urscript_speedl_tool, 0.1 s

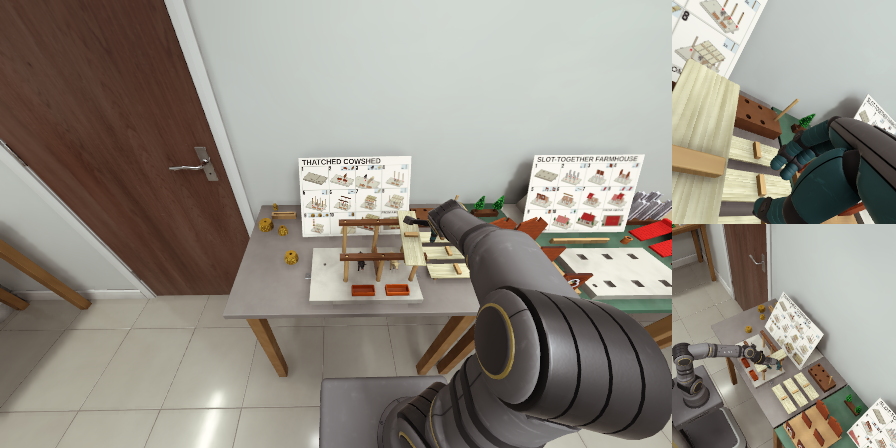R 288 476 472, 6 99 15, 57 -16 81, 27, tips 13 19 105, 20 59 105, 5 59 105. Base. Camera 662, 0 68 74, 100 0 0

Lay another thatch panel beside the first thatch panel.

speedl(in_tool([-0.122, 0.145, 0.167, 0.18, -0.17, 1.59]), a=5)
rq_move(173)
set_thumb([0.000, 0.000, 0.000])
set_index([0.000, 0.000, 0.000])
set_middle([0.000, 0.000, 0.000])
set_base([0.000, 0.000, 0.00])
